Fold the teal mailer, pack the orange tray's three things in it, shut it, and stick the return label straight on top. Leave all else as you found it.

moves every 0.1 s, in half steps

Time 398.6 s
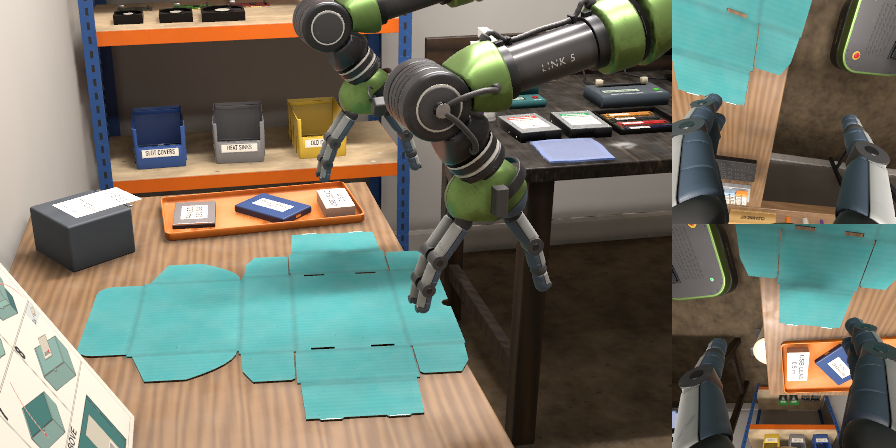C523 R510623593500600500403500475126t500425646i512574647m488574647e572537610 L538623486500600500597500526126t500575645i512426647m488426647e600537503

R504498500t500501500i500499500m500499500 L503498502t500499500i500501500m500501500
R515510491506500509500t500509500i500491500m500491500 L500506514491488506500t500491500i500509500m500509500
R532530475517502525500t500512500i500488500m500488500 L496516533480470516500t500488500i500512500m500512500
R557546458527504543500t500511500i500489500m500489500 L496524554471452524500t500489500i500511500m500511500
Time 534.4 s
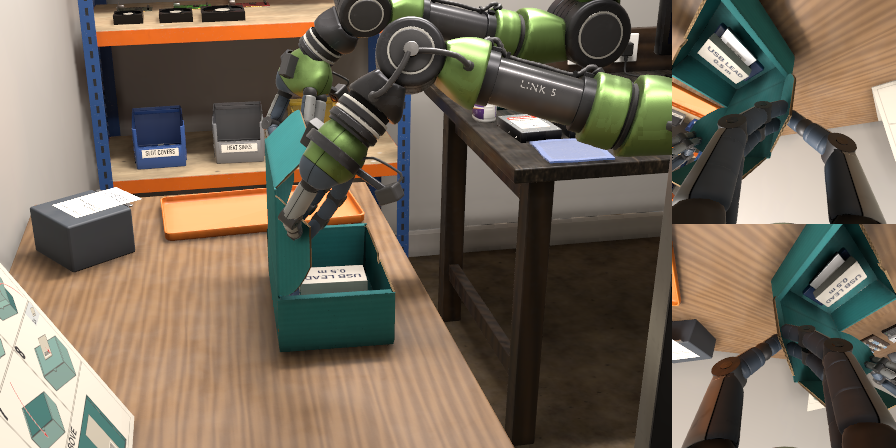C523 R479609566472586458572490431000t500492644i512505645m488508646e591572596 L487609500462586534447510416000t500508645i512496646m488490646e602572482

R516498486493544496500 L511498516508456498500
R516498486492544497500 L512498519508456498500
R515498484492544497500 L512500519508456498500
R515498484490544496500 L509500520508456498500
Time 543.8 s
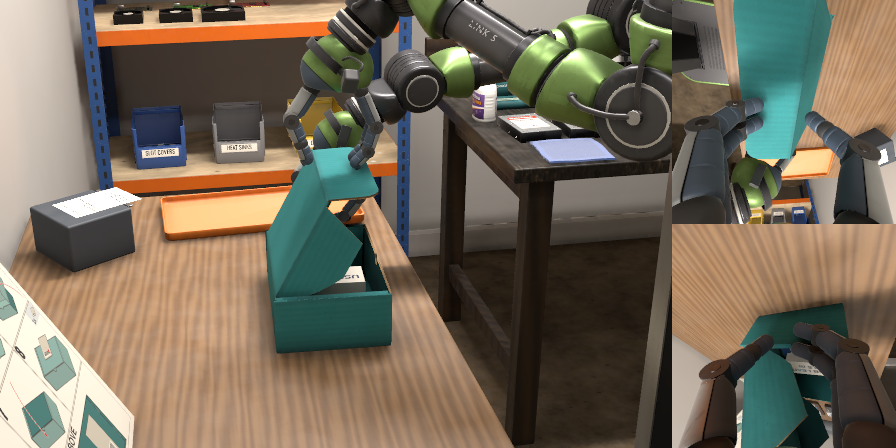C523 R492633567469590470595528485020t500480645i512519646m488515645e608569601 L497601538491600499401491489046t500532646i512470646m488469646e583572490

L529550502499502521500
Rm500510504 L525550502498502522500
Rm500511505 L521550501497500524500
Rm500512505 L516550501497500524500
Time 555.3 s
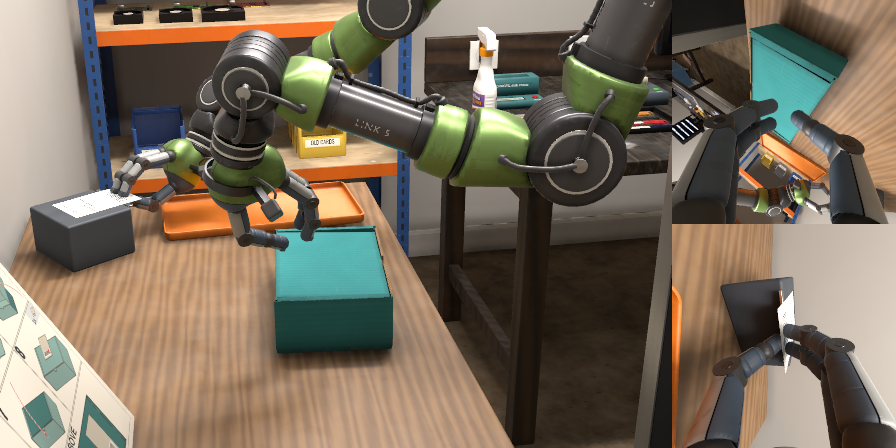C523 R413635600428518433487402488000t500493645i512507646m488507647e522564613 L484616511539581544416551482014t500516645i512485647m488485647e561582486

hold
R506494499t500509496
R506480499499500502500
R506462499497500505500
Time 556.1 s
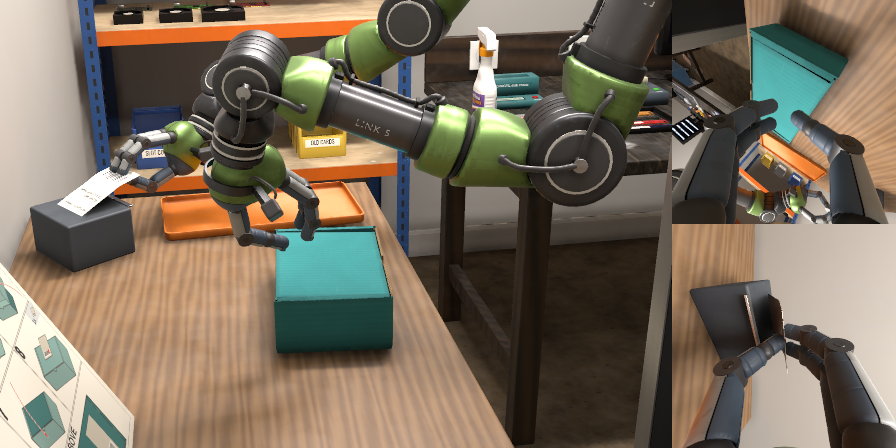C523 R414625599426510433493401493000t500493644i512507646m488506647e531571610 L484616511539581544416551482014t500516645i512485647m488485647e561582486

R580450444492516509500
R598470434494520506500
R606486430496522502500
R609494429499522502500
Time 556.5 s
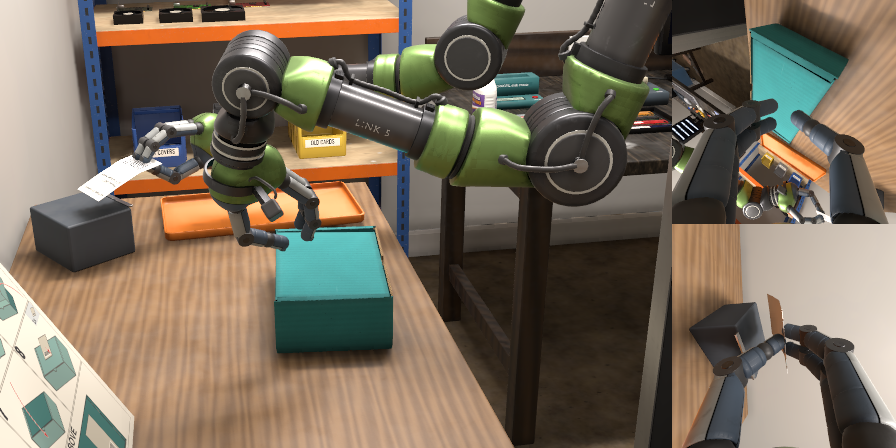C523 R427619590420506440495400497000t500493644i512507646m488506647e553582602 L484616511539581544416551482014t500516645i512485647m488485647e561582486

R610496430500522500500
R610498430500522500500
R610498430500522500500
R610500430500522500500
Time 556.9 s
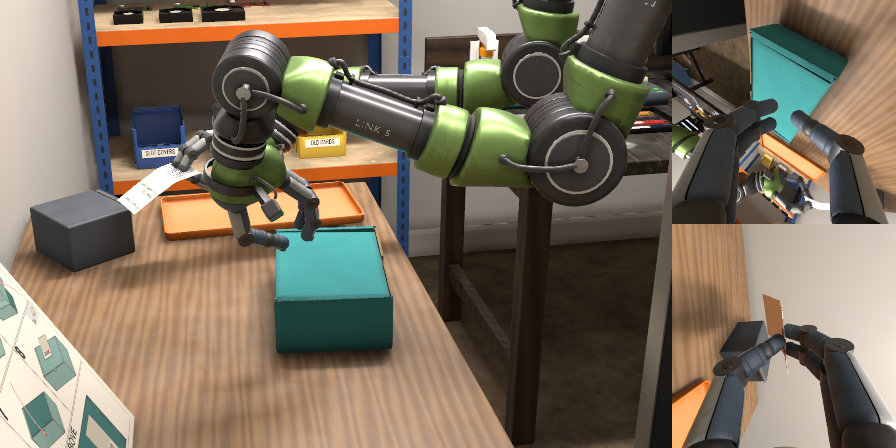C523 R443619579413507451494400497000t500493644i512507646m488506647e576587595 L484616511539581544416551482014t500516645i512485647m488485647e561582486

R609498432500522500500
R609498432500522500500
R607498431501522498500
R607500431501524498500
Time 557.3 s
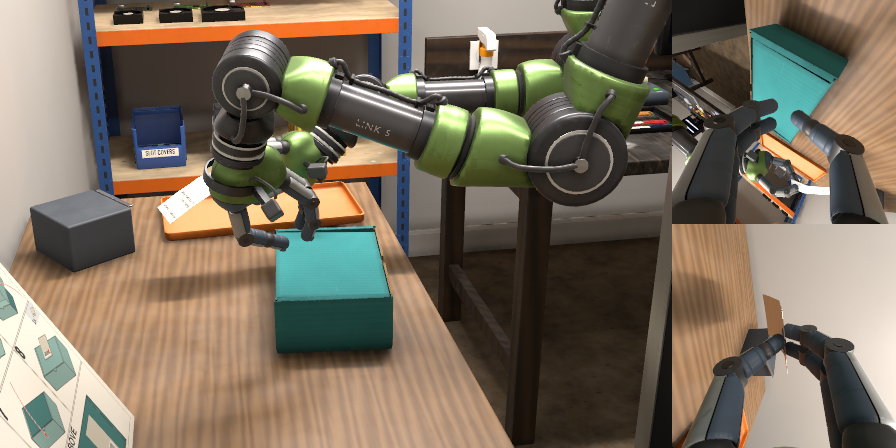C523 R460619569408508462493400497000t500493644i512507646m488506647e596586595 L484616511539581544416551482014t500516645i512485647m488485647e561582486

R606500432501524498500
R606500432500522500500
R606498432500522500500
R606498432500522500500
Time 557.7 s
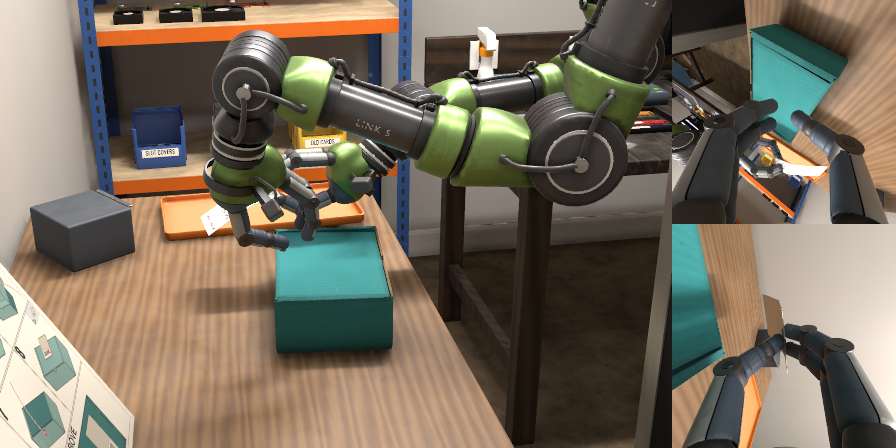C523 R477620558404510474491400497000t500493644i512507646m488506647e607583605 L484616511539581544416551482014t500516645i512485647m488485647e560582486

R606498432500524500500
R605498434500524500500
R603496435499522502500
R599496437499522502500
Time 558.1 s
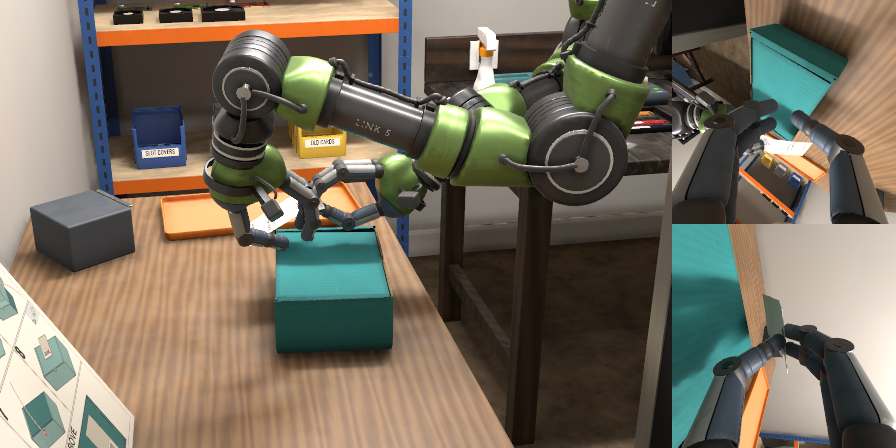C523 R493620547402511486489401498000t500493644i512507646m488506647e602582618 L484616511539581544416551482014t500516645i512485647m488485647e560582486

R589496445499520502500
R574496454499516502500
R550498470
R527498484500506500500t500508497i500492497
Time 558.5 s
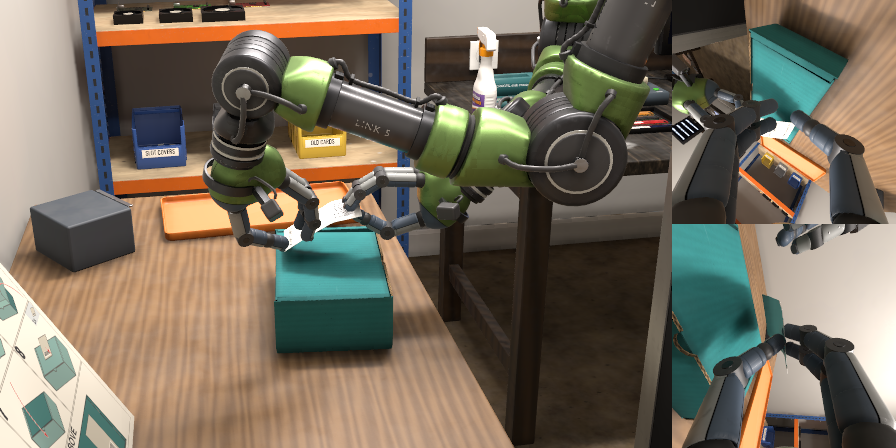C523 R505620539401510495490401499000t500493644i512507646m488506647e593583620 L484616511539581544416551482014t500516645i512485647m488485647e560582486

hold
hold
hold
hold
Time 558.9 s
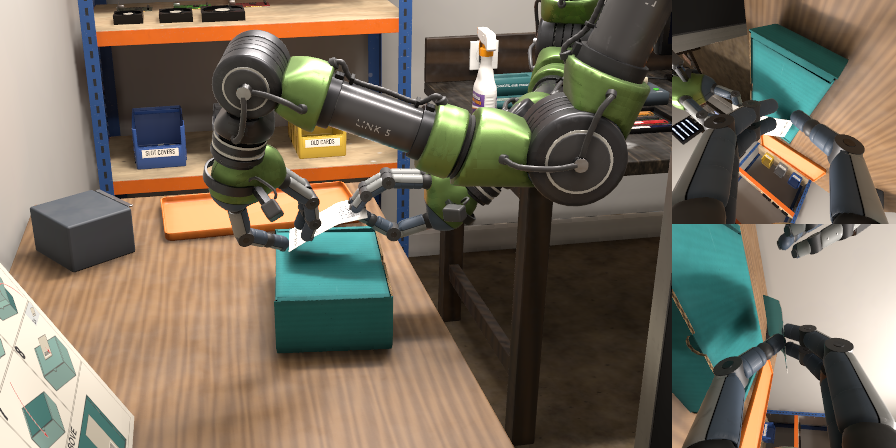C523 R506620539401511496489401499000t500493645i512507646m488506647e592583620 L484616511539581544416551482014t500516645i512485647m488485647e560582486

R502510504501496484500 L503504521
R500518507501496468500 L505508545500502500500
R499524509502496456500 L506512565500504500500
R500526504502498452500 L508512574500506500500
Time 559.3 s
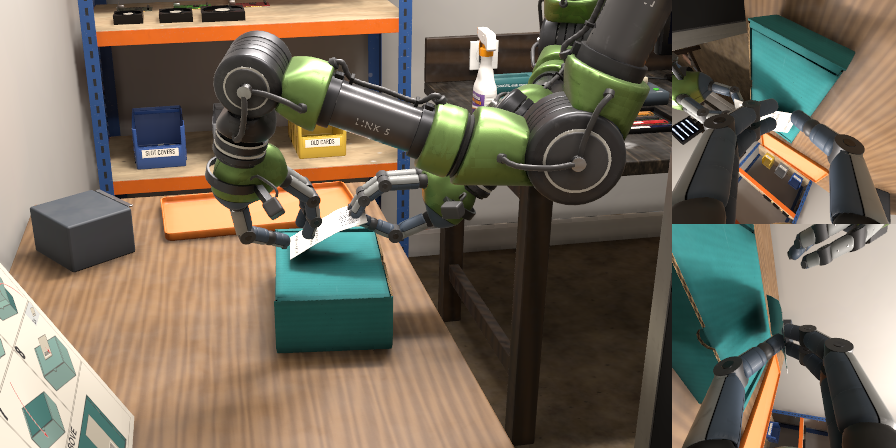C523 R506622540403523495477403498000t500493645i512506646m488506647e593583619 L484617516540581544416551482014t500516645i512485647m488485647e561582487

R499524502503498450500 L509512576500506500500
R498520499503500450500 L509514576500506500500
R497518498503500450500 L510518575500506500500
R497514498502500452500 L512526571
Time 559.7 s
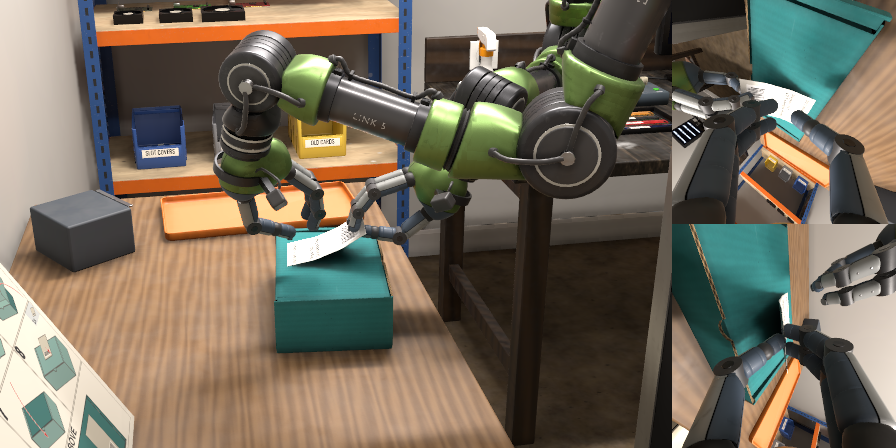C523 R505626540412548495452412497000t500493645i512506646m488506647e594584613 L485620528542581542416551485014t500516645i512485647m488485647e560582490

R497512498504500453500 L514530561
R496506500503500454500 L516534550
R496504500503500457500 L512534534
R496502500503500462500 L510536518502500501500
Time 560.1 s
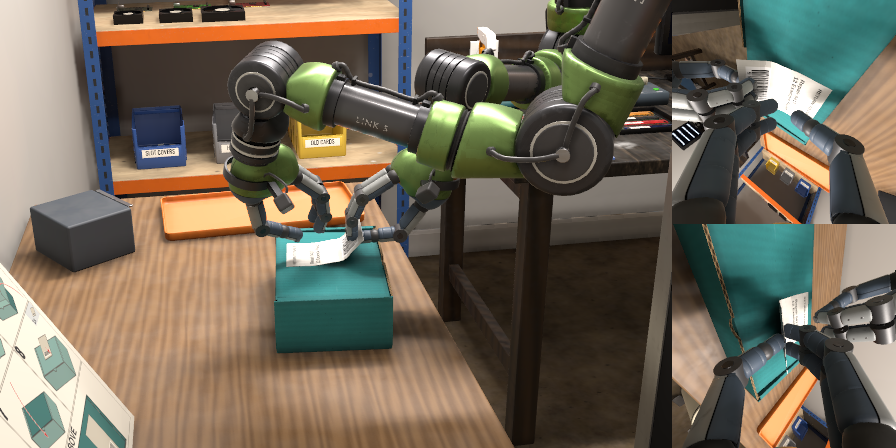C523 R505629540427568496432427496000t500493645i512506646m488506647e591586605 L487625537542581541415551486014t500516645i512485647m488485647e561582493

R498500499501500472500 L505532508
R498500499501500484500 L503530502
L502524501
R503498499 L503520499
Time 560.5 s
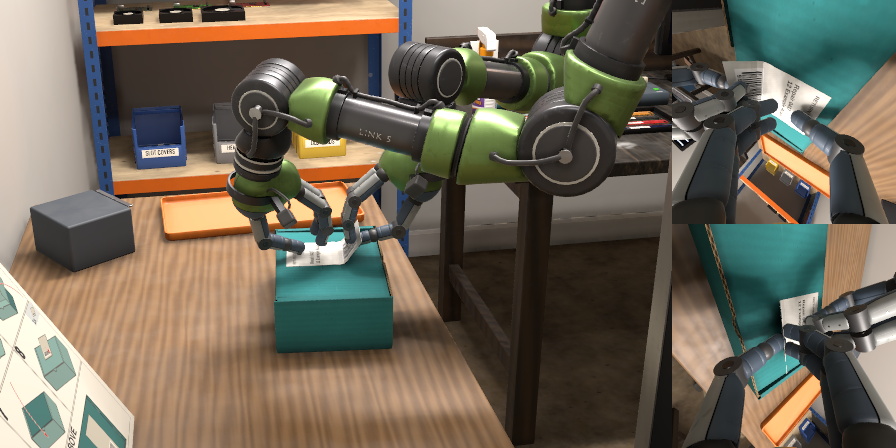C523 R504629540436577496423436495000t500493645i512507646m488506647e588587601 L487630538542581542415551486013t500515645i512485647m488485647e562582493

L503516499
hold
L506512499t500504502
Lt500506503
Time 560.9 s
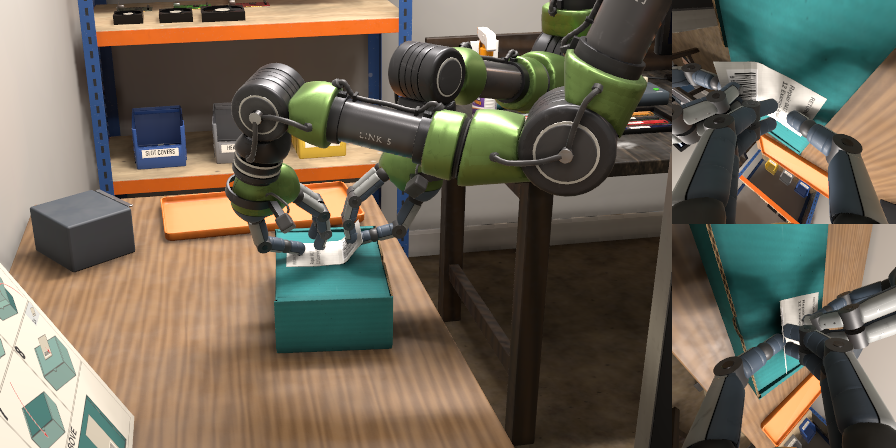C523 R505629540436577496423436495000t500493645i512506646m488506647e588586601 L487631538541581542415551486009t500511643i512485647m488485647e562582493

Lt500508503
hold
Lt500510504
Lt500511504
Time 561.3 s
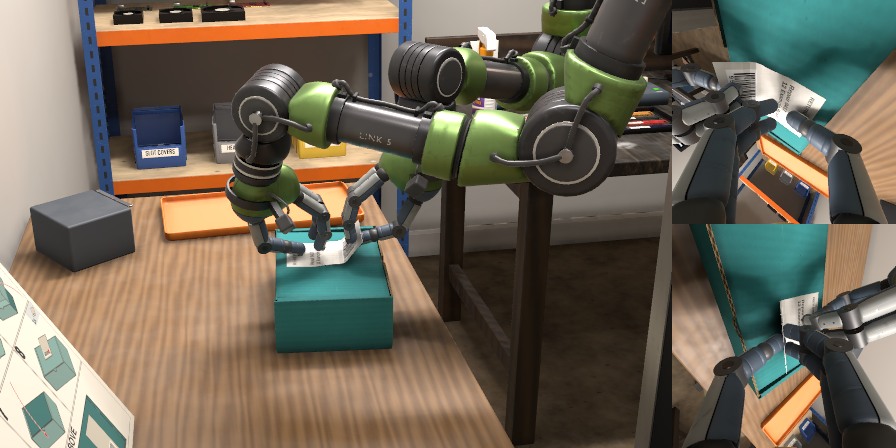C523 R505629540436577496423436495000t500493645i512506646m488506647e588587601 L487631538541581542415551486009t500511644i512485647m488485647e562582493

Lt500512504
Lt500513504
R500500500 Lt500514504
R501502503 Lt500514505
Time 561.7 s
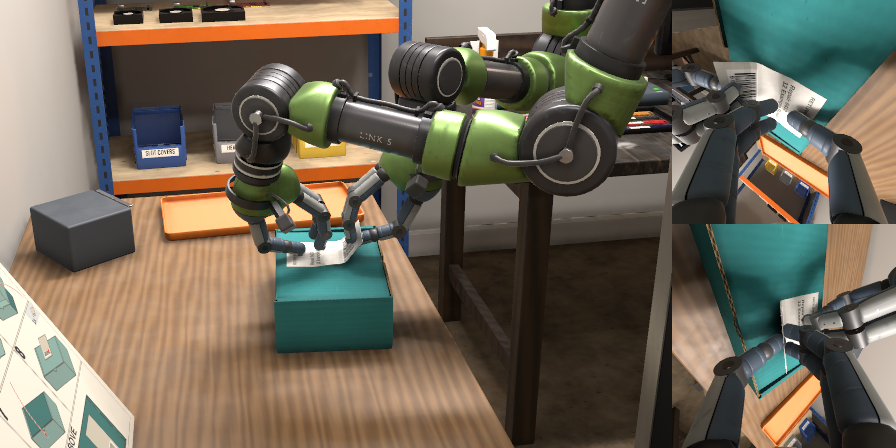C523 R505629540436577496423436495000t500493645i512506646m488506647e588587601 L487631538541581542415551486010t500512644i512485647m488485647e562582493

Lt500515505
Lt500516505
Lt500516505
Lt500517505
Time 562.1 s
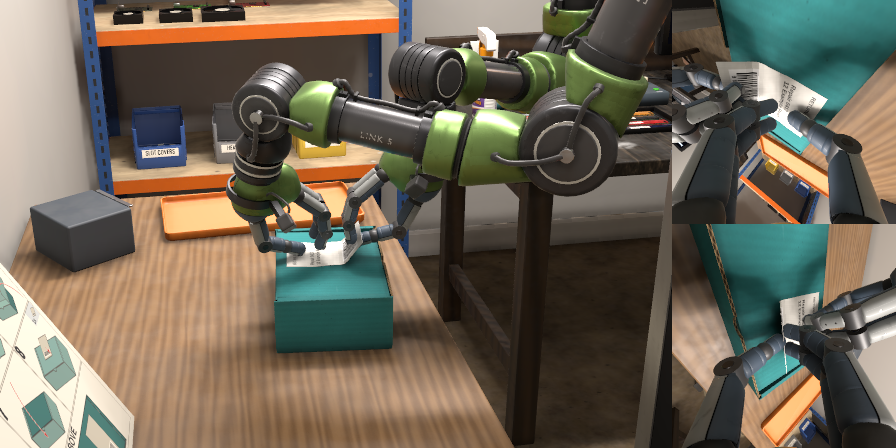C523 R505629540436577496423436495000t500493645i512506646m488506647e588587601 L487631538541581542415551486010t500513644i512485647m488485647e562582493

Lt500518505
hold
R502498501t500504498i500496498m500496498 Lt500519505
R502496501t500501500i500499500m500499500 L504512500t500520505
Rt500498500i500502500m500502500
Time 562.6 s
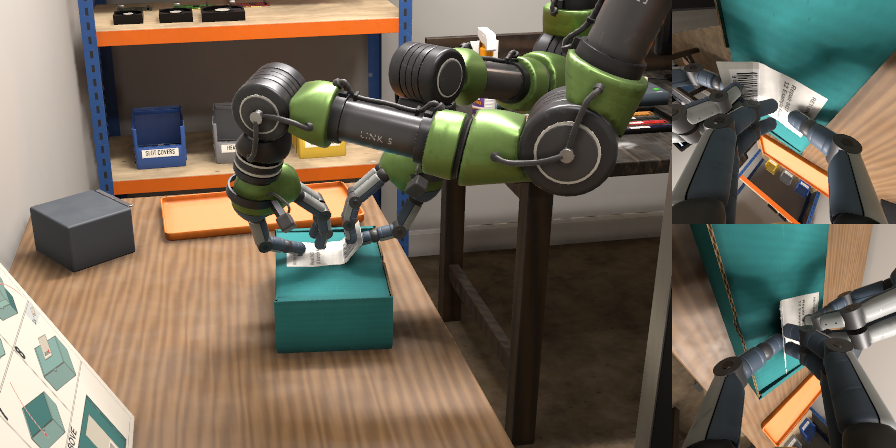C523 R505629540436577496423436495000t500493645i512507647m488506647e588587601 L487631538541581542415551486011t500513645i512485647m488485647e562582493

R500496500t500497500i500503500m500503500 Lt500521505
Rt500496500i500504500m500504500 Lt500522505
Rt500491500i500508500m500509500
Rt500491500 Lt500523505
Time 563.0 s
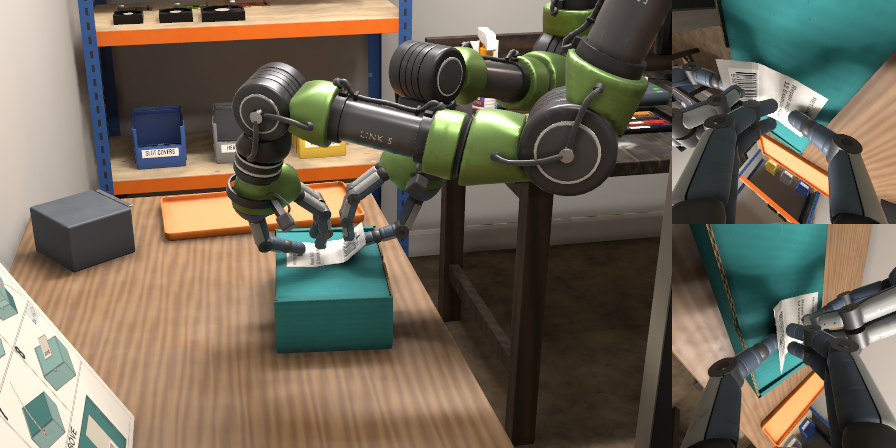C523 R505629540436577496423436495008t500487645i512512646m488512647e588587601 L487631538541581542415551486011t500513645i512485647m488485647e561582493

Rt500491500
Rt500494500 Lt500524505
Rt500496501 L503514499
R503498502 Lt500525505
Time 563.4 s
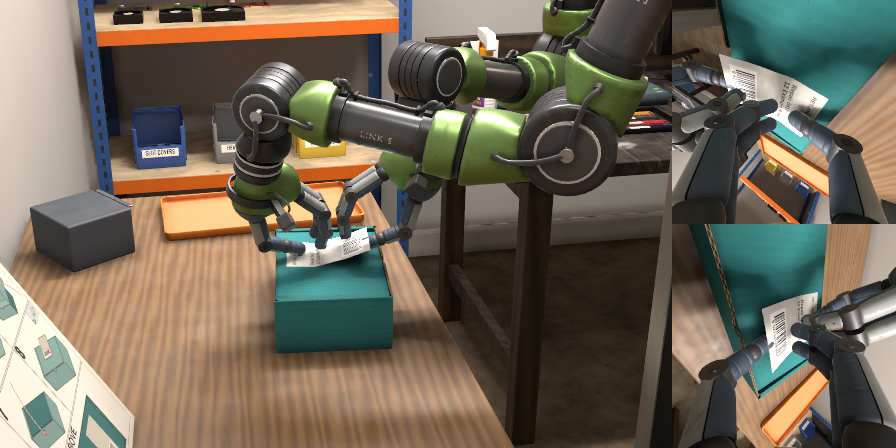C523 R504629540436577496423436495019t500480645i512516646m488516647e588587601 L487631538541581542415551486011t500513645i512485647m488485647e561582493

R508498503 Lt500526505
R511498502t500500501
R515498502t500501500 Lt500527505
R519498503
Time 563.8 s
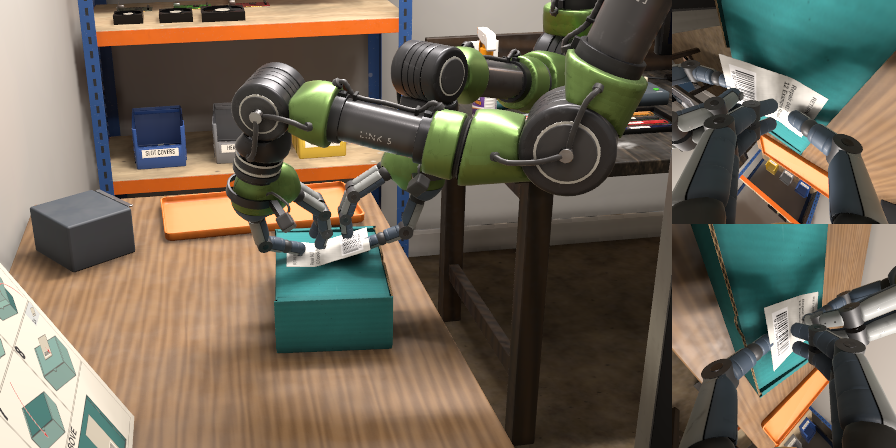C523 R505629540436576496424436495018t500481646i512516646m488516647e588586601 L487631538542581542415551486011t500513645i512485647m488485647e561582493

R522498502t500500499 Lt500528505
R527498503 Lt500529505
R531496503t500499499 Lt500530505
R529494502t500501500
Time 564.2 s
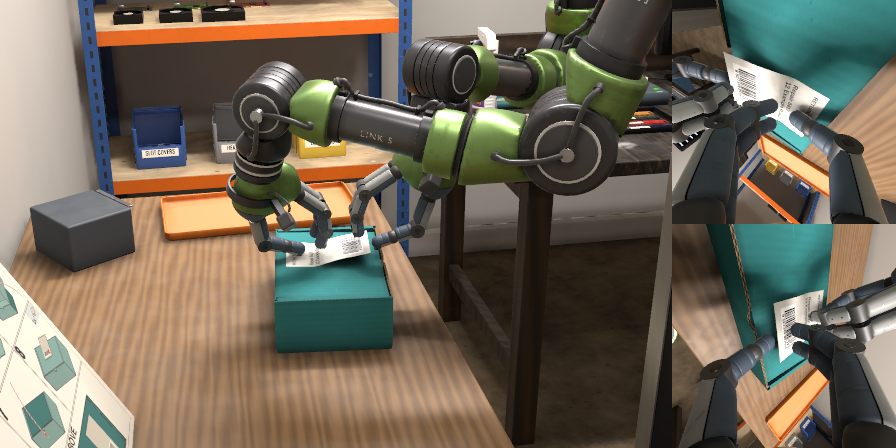C523 R509628540436577496424436495018t500481645i512516646m488516647e590586603 L487630538541581542415551486013t500515645i512485647m488485647e561582493

R529492502t500502500 Lt500529505
R533486507 Lt500529505
R539478513
R536476518 L503516499
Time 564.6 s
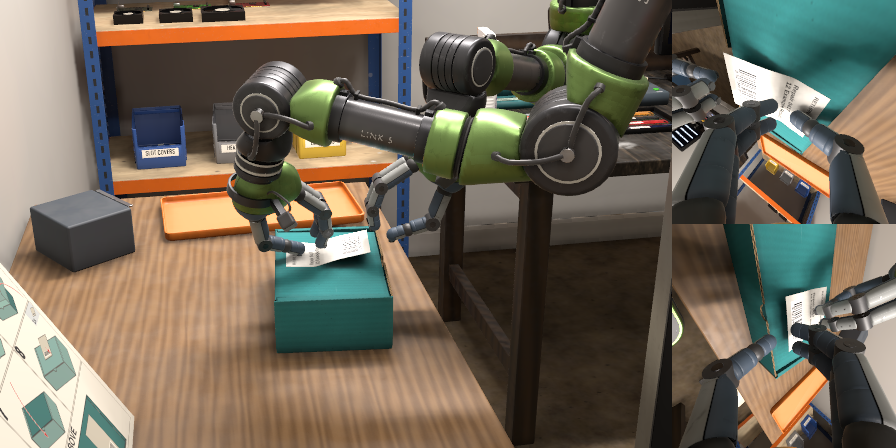C523 R515626541436577496424436495016t500483645i512516646m488516647e592586607 L487630538541581542415551486013t500515645i512485647m488485647e561582493

R525482513
Lt500530505
hold
hold
hold
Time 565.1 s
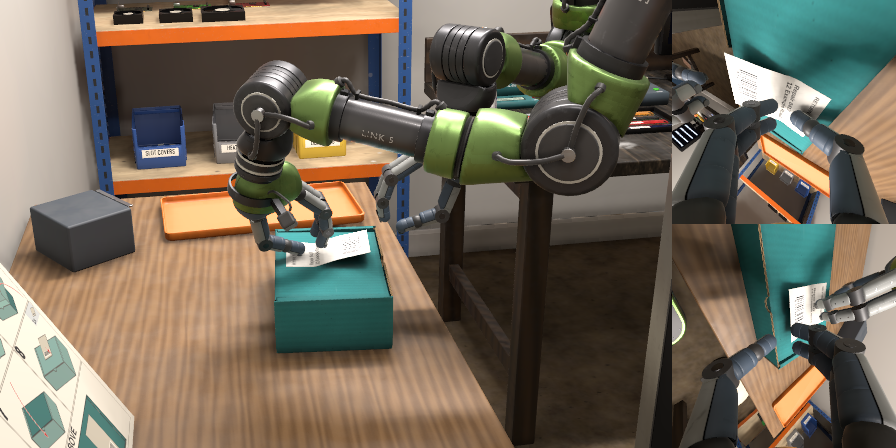C523 R518624543436577496423436495016t500483645i512516646m488516647e594585609 L487630538541581542415551486013t500516645i512485647m488485647e562582493

hold
hold
R496500500
R494502498
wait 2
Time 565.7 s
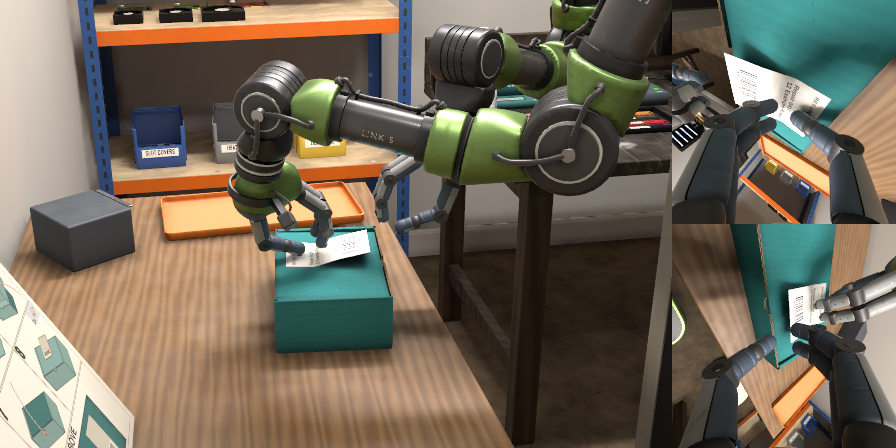C523 R517624542436577496423436495016t500483645i512516646m488516647e593585609 L487630538541581542415551486013t500516645i512485647m488485647e562582493

R497500501
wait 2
R505490515 L501508498
R510478530501500503500 L501498498
R511466554500500507500 L501490498
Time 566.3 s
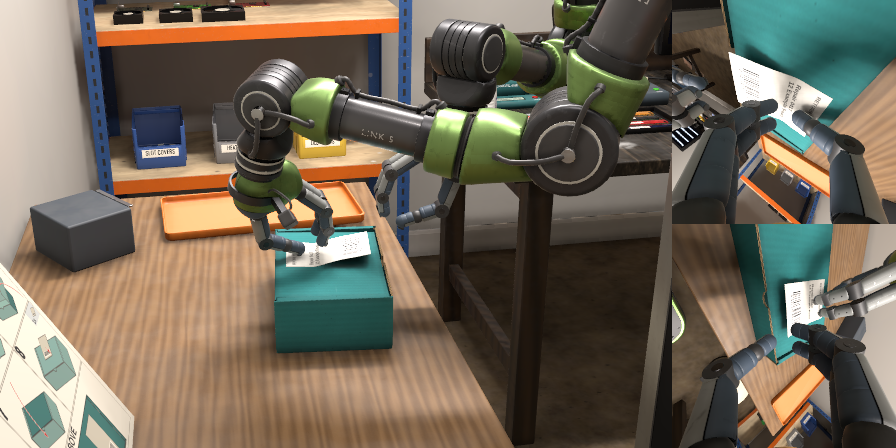C523 R518622545435576496424435495016t500483645i512516646m488516647e595585610 L488629538542581542415551486017t500519647i512485647m488485647e562582493

R507460571500500512500 L503484499
R502456591499502516500 L516484501t500524503
R497454602499502521500 L532488501t500518501
R496452608500502523500 L548494502t500511501
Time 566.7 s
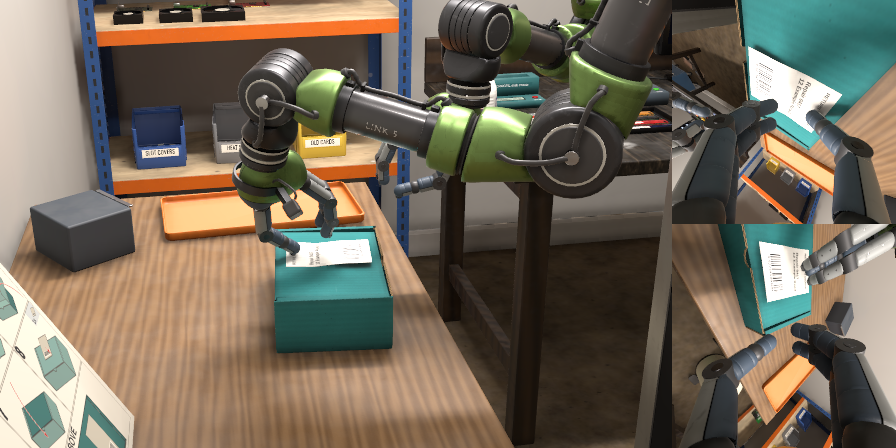C523 R518616559429571496429429496016t500483645i512516646m488516647e605581617 L490626538541581542415551486034t500536650i512485647m488485647e563583492

R496452608500502523500 L557502503t500503500
R495456598501502522500 L551514501t500495499
R498462586500502519500 L538522500t500491499
R497470569500502514500 L520528498t500489498
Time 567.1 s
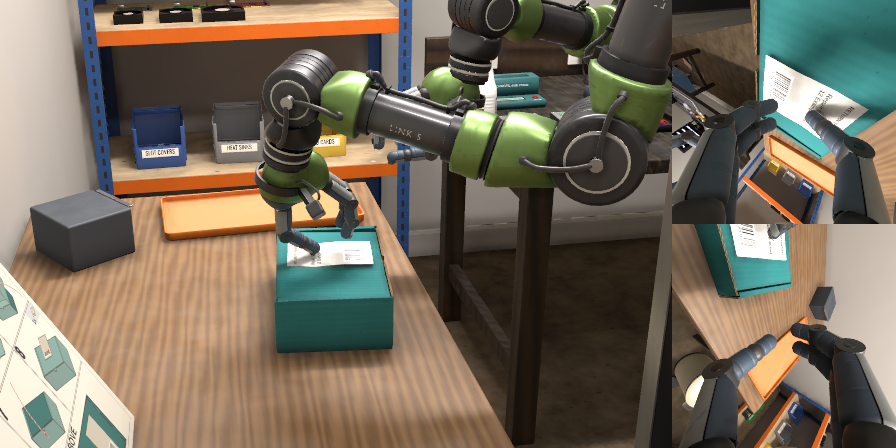C523 R517609574422562496438422497016t500483645i512516646m488516647e621575619 L496628538541581542415550486029t500531648i512485647m488485647e569585491

R498476553500502512500 L511532497t500487498
R499486532 L508530498t500490498
L507526500t500493499
R500498507 L507520500t500497500
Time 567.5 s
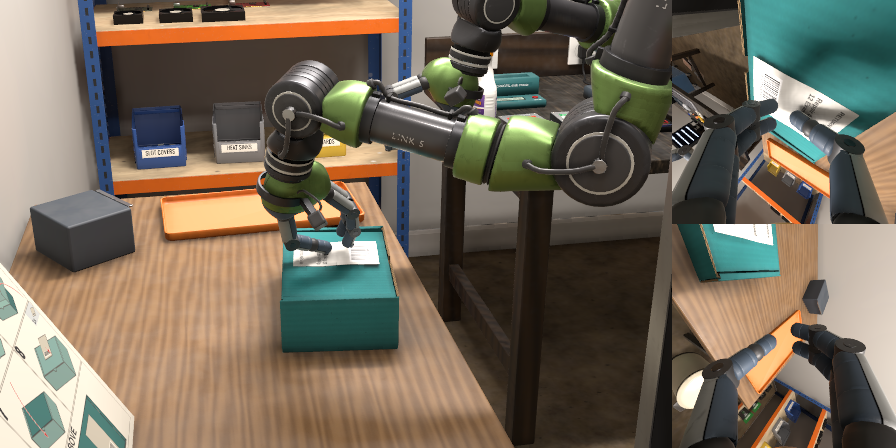C523 R516606580420560496441420497016t500483645i512516646m488516647e629571615 L496631538541581542415550486011t500514644i512485647m488485647e570585491

L507514500
R502498501 L508502498
L508490498t500505503
L506480499t500506503
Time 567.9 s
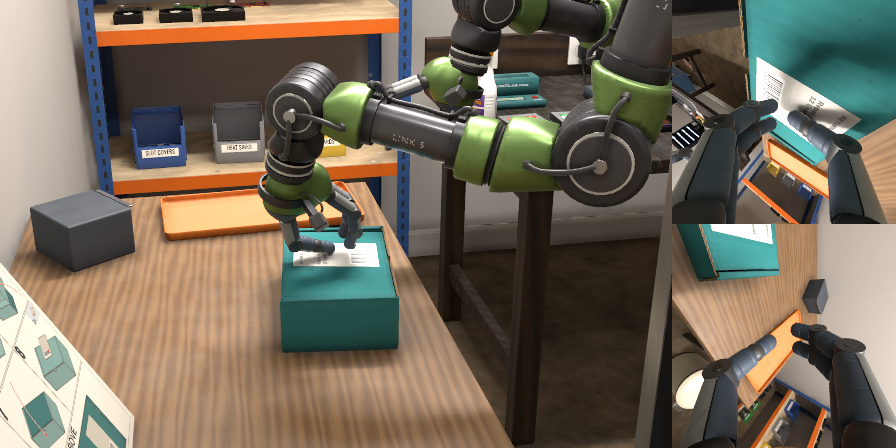C523 R516606580420559496441419497016t500483645i512516646m488516647e629571615 L497631538542581542415551486011t500514645i512485647m488485647e570585491

L506474499t500506502
L519474500t500503500
L538480500t500500499
L556490502
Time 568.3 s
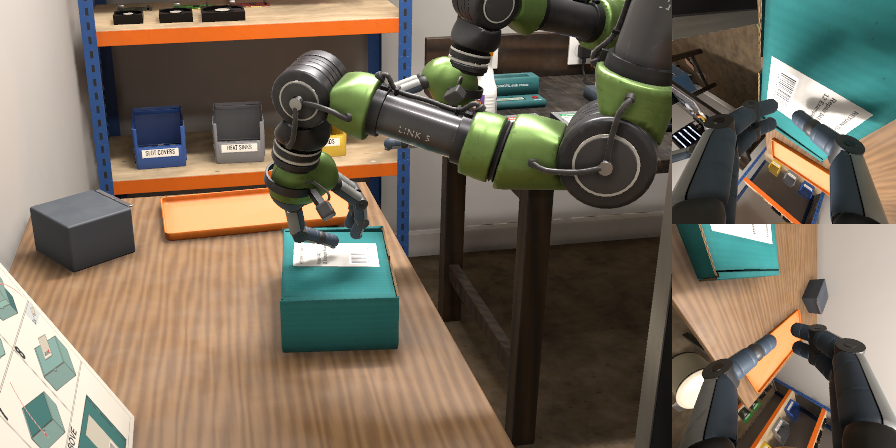C523 R516606580420559496441420497016t500483645i512516646m488516647e629571615 L500627538542581542415551486015t500517646i512485647m488485647e572585490

L560496502
L548508502
L531518500
L514526500
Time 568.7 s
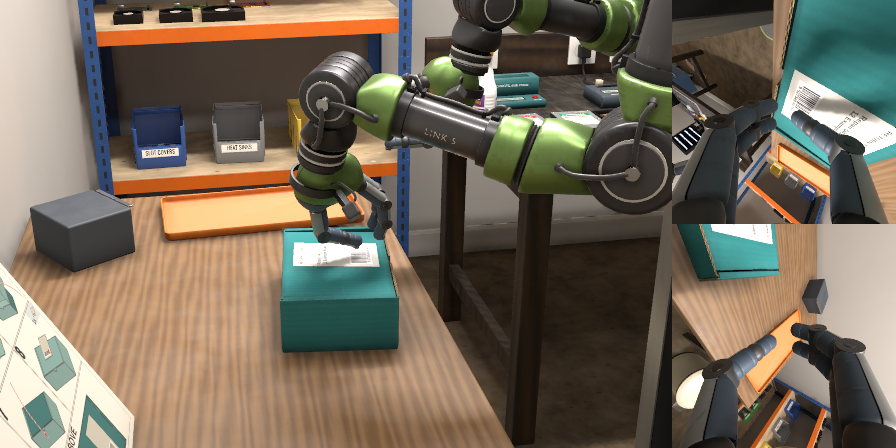C523 R516606580420559497441419497016t500483645i512516646m488516647e629571615 L507628539542581542415551486014t500517645i512485647m488485647e579586488

L507528500
L502524501
L502518501
L503514499
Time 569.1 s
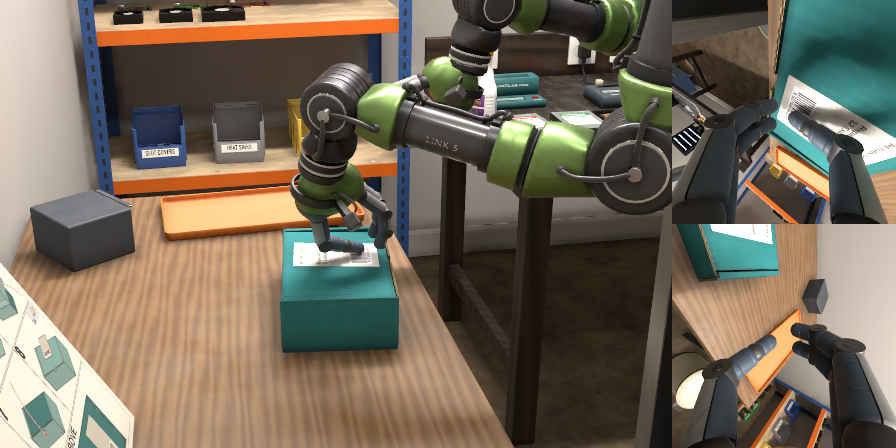C523 R516606580420559497441419497016t500483645i512516646m488516647e629571615 L507631539541581542415551486011t500513644i512485647m488485647e579586488

hold
Lt500505502
Lt500506503
Lt500508504
hold
Lt500510504
Lt500511504
Lt500512504
hold
Lt500513504
R503498499 Lt500514504
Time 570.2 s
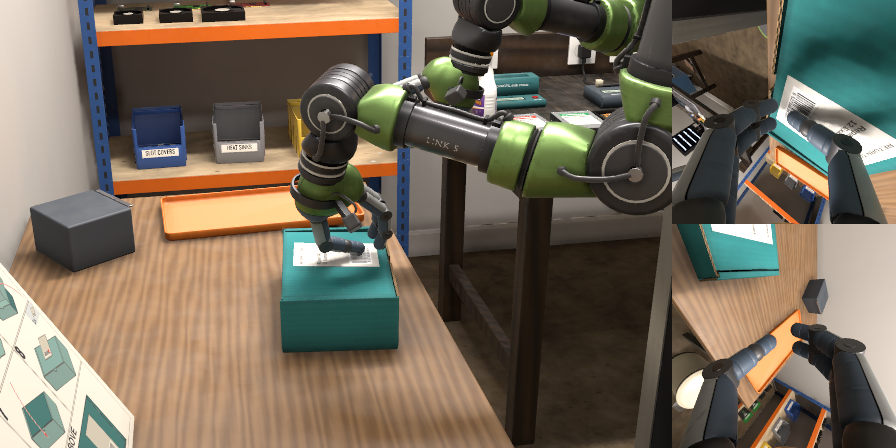C523 R516606580420559497441419497016t500483645i512516646m488516647e629571615 L507632539541581542415551486010t500512644i512485647m488485647e579586488

Lt500515505
Lt500515505
Lt500516505
Lt500516505
Lt500517505
hold
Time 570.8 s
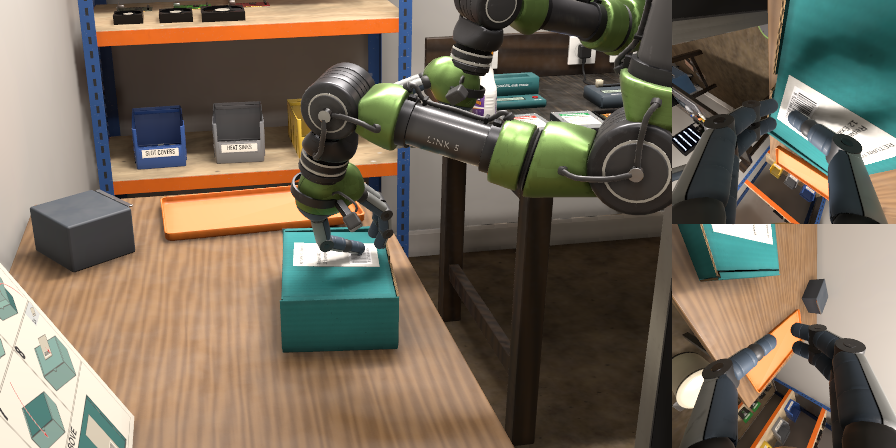C523 R517606580419559497441419497016t500483645i512516646m488516647e629571615 L507631539541581542415551486011t500513645i512485647m488485647e579586488

Rt500491500i500509500m500508500 L504496498t500527503i500492500m500492500
Rt500483500i500517500m500517500 L503470495t500537501i500484500m500484500
Rt500479500i500521500m500521500 L497444479t500544499i500478500m500478500
L490430451t500543496
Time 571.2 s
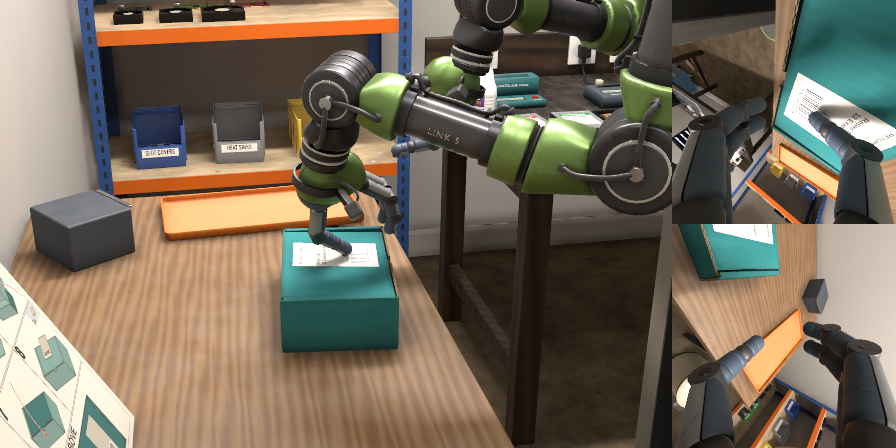C523 R517606580420559496441419497049t500466645i512532647m488532647e629571615 L507626537541581542415551486059t500545646i512469647m488469647e579586488

L482426423
L481430403t500496500
L478436392t500481502
L479440387t500479502
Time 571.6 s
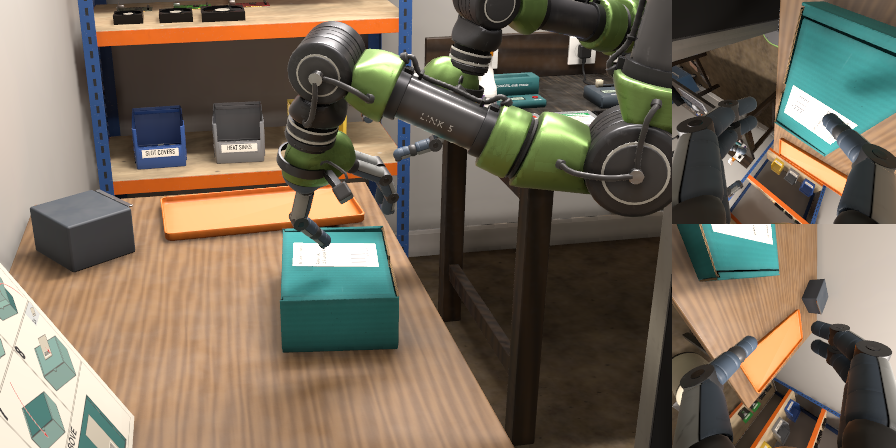C523 R516606580420559496441419497060t500461645i512538646m488538647e629571615 L504615523541581542415551486069t500548645i512462647m488462647e577586487

L479444387t500487501
L480446393
L481452406
L486460420t500499500
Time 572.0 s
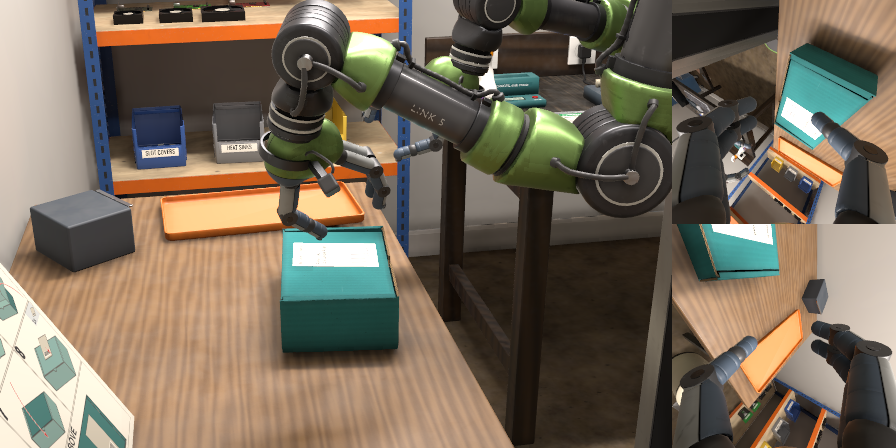C523 R516606580420559496441419497060t500461645i512538646m488538647e629571615 L500607507541581542415551486060t500540646i512462647m488462647e573585485

L490472441
L495482466
hold
hold
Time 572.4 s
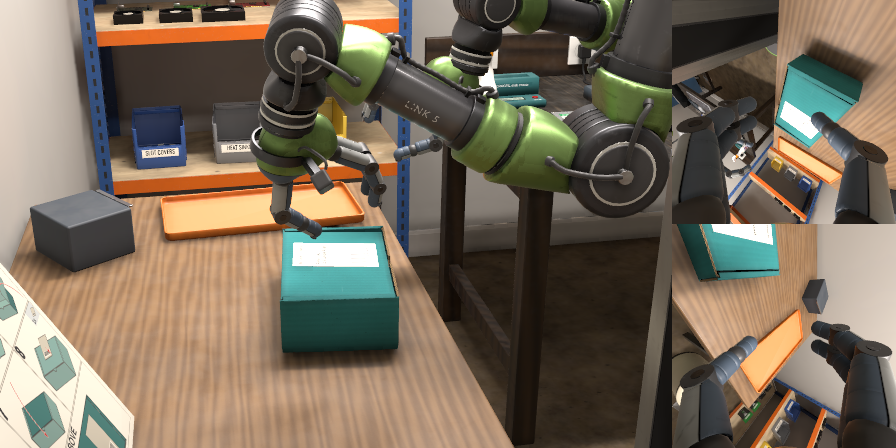C523 R516606580420559497441420497060t500461645i512538646m488538647e629571615 L499604501542581542415551486060t500539645i512462647m488462647e570585483

hold
hold
L503500499
hold
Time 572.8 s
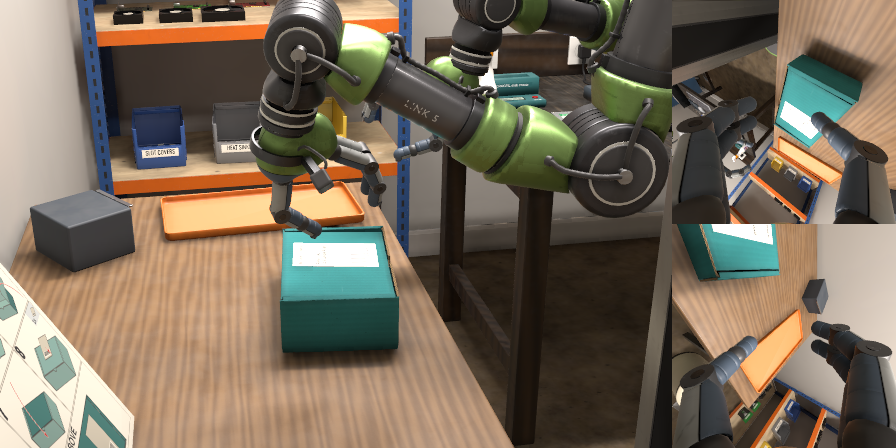C523 R516606580420559497441420497060t500461645i512538646m488538647e629571615 L499604501542581542415551486060t500539645i512462647m488462647e570585483

hold
hold
hold
hold
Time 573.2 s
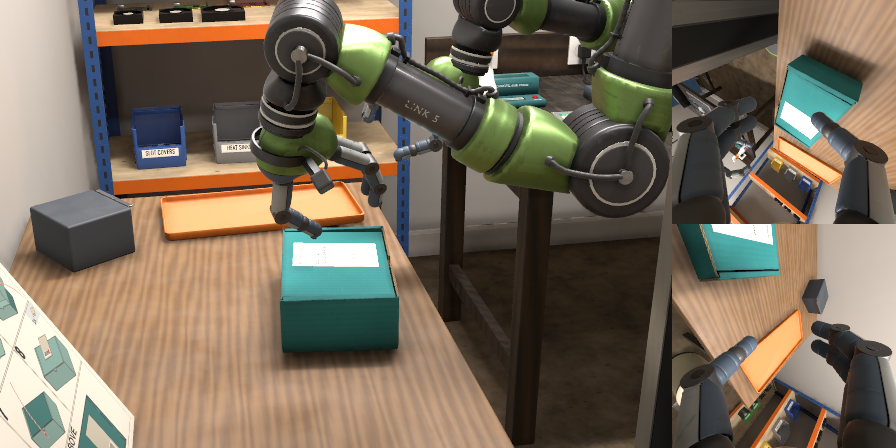C523 R516606580420559497441420497060t500461645i512538646m488538647e629571615 L499605501542581542415551486060t500539645i512462647m488462647e570585483

done
